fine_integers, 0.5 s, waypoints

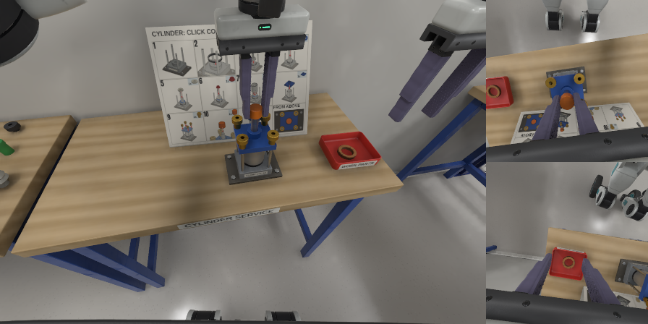R 463 -322 199, 0 0 -100, -19 98 0, 62. L 486 -22 183, 0 0 -100, -19 98 0, 27. Base. Head 0 50. Camera 147 1 426, 64 1 -77, 1 -100 0
46327,-32235,19883,-3026,31269,-16,6216,48572,-2196,18334,3055,-31227,1,2695,0,0,0,85,8781

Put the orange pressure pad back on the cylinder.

46295,-32233,19847,-3025,31265,-16,6216,48533,-2108,16815,3060,-31241,7,4195,-8,0,3,79,8778
